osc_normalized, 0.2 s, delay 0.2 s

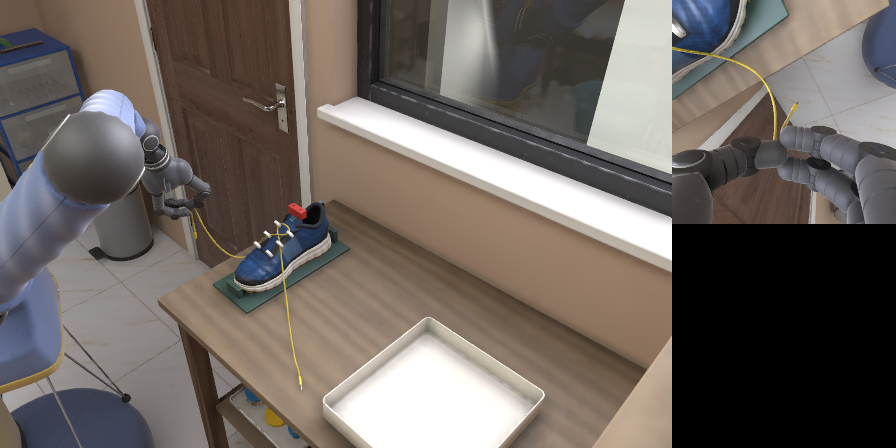R 528 -39 161, 27 24 -93, -94 25 -21, 0, tips 0 -8 158, 15 6 160, -15 5 159. Base. Camera 375 -1256 961, 33 74 -59, 91 -42 -2

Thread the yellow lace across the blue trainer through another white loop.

[0.221, 0.065, 0.054, 0.106, -0.132, 0.025, 1.00, 0.000, 0.000, 0.000, 0.000, 0.000, 0.000, 0.000, 0.000, 0.000, 0.000, 0.000, 0.000]
